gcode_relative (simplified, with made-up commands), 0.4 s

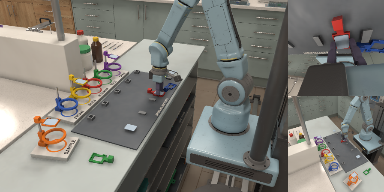R 378 -3 927, 0 13 -99, 0 -99 -13, 30. Camera 20 972 1529, 34 -79 -51, -92 -39 -2

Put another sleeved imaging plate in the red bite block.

G91 G1 X-0.5 Y0.8 Z-4.7 A-6.7 B0.1 C0.0 S28.1
